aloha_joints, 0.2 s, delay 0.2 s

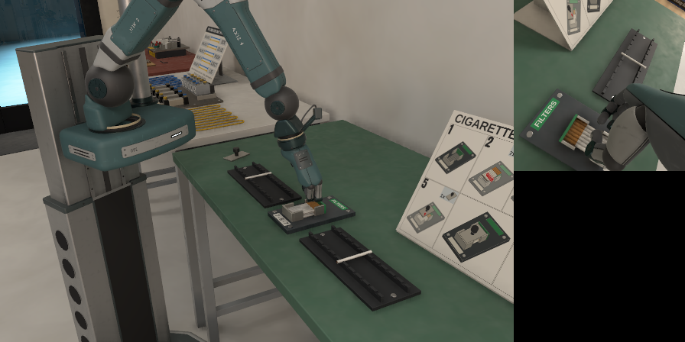R joints -23 35 117 14 58, 482 220 77, -31 42 -85, 77 -41 -49, 4, tips 17 33 106, 18 61 108, 6 43 74. Torso joints 744. Base. Camera 1107 -672 590, -61 69 -38, 76 64 -6
[-0.402, 0.616, 2.039, 0.253, 1.017, 0.05, 0.017, 0.033, 0.106, 0.018, 0.061, 0.108, 0.006, 0.043, 0.074, 0.744, 0.000, 0.000, 0.000]

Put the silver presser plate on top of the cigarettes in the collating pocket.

[-0.402, 0.573, 2.042, 0.295, 1.016, 0.05, 0.017, 0.033, 0.106, 0.018, 0.061, 0.108, 0.006, 0.043, 0.074, 0.744, 0.000, 0.000, 0.000]
